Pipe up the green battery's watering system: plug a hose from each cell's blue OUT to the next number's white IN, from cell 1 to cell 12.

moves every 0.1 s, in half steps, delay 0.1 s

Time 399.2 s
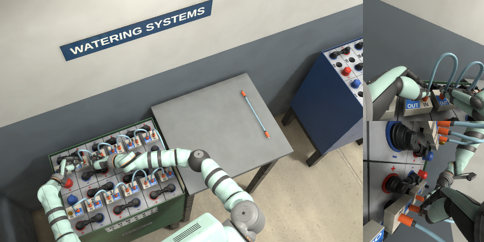C564 R411867385450552569418498442000t508539601i512553607m505538553e523833370 L396866380577546543549500413000t512465605i514450607m505462553e413840280

Ri513449462
Rt511533474
R505524514 Li512550461
R508526515
R508526517
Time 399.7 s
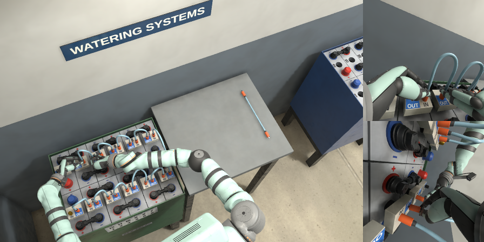C564 R411867385450552569418498442000t508540601i512554607m505538553e523833370 L396866380577546543549500413000t512465605i514450607m505462553e413840280

R508526519
Rt511532475
R508526515
hold
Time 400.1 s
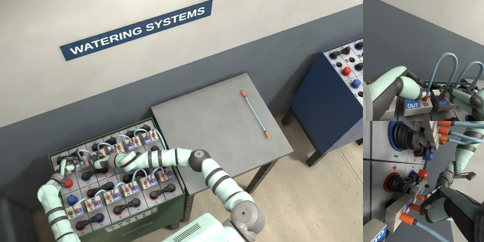C564 R411867386449552569418497442000t508542600i512556607m505538553e524833370 L396866380577546543549500413000t512465605i514450607m505462553e413840280

hold
R508528517t511530476 Li512550461
R510528519 L500512504
R510528521
R510524517
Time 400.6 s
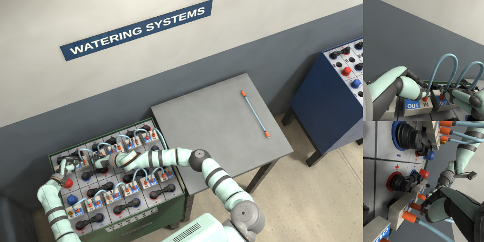C564 R412868387450552569418497442000t509543600i512557607m505538553e524833370 L396866380577546543549500413000t512465605i514450607m505462553e413840281

L500512502
hold
Rt509528477
hold
Li512550461
R507518511 L502508502
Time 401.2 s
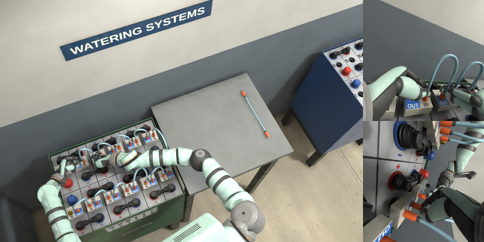C564 R412868387449552569418497442000t510544600i512558607m505538553e525833370 L396866380577546543549500413000t512465605i514450607m505462553e413840281

R509510509 L502504500
R509504509 L504500498
R511500507 L506498495
R511498505t509528478i514444461 L506496495
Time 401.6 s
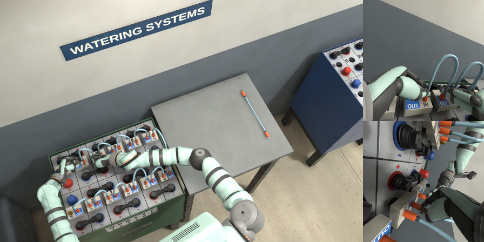C564 R413867387450552569418498442000t510544599i512558607m505538553e525833371 L396866380577547543549500413000t512465605i514450607m505462553e412841279

R511496505 Li512550461
L506496495
hold
hold
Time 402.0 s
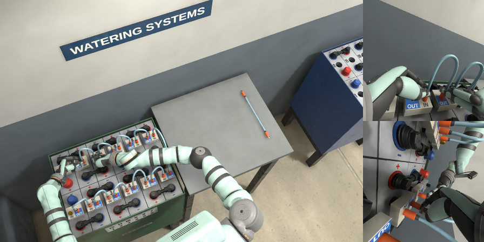C564 R413867388451553569418499443000t511545599i512558607m505538553e526832372 L396866380577547543549500413000t511465604i513450607m505462553e411842277

R500498496t507527479i513445464 L504496500t509457469i512548464
R491498491t505519488i510453475m500500502 L502496502t507467479i509541474m500500502
R493498493t503499500i505474491m500499503 Lt503488494i503519492m500501506
R497498494t501485504i501492497m500499508 Lt502506500i500501498m500501505
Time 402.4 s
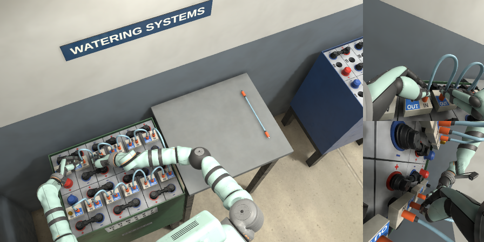C564 R412867387451553570418500443000t511544600i512558608m505538553e524833371 L396866380577547543549500413000t511465604i513450607m505462553e411841278

Rt500483504i499495497m500500505 Lt502508500i500498498m500501507
R504504500t498487503i496498498m500500505 L502496498t502508500
R508492495t499492502m500500503 L497490494t501505500i500498499
R515478489t500498500i499498499m500500502 L493480491t500501500
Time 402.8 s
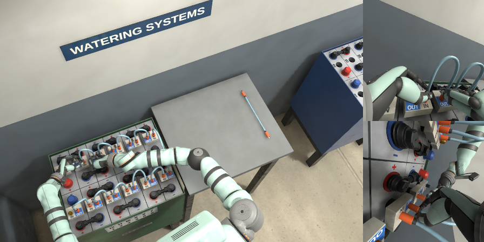C564 R411867386451553570418500443005t513528604i514553605m505537560e524832370 L396866380577547543549500413003t513472604i513449605m505464561e411841278

R522458482m500500501 L489460485i500499500
R528440479t500501500i499499500m500500501 L488442479500500502500i500500501
R529420483496498498500t500501500i500500501 L498428478503508512500
R527406489491498495500t500501500i500501501e515422527 L508418479506516520500e477462486
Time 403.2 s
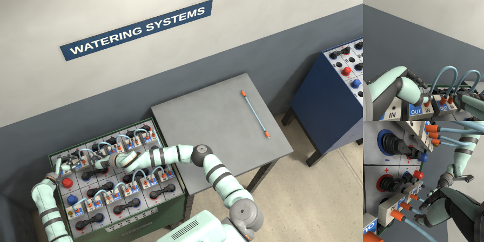C564 R415859383452553570418500443006t513526604i513551605m505537562e528830373 L393858378577548543549500413005t513473604i513448605m505464562e408838275

R520404494489498491500e504412518 L519416484508520523500
R508410499489496491500 L527422491509522527500
R502420502489496491500 L532432495509524527500
R500428504487496491500 L536440499509524527500
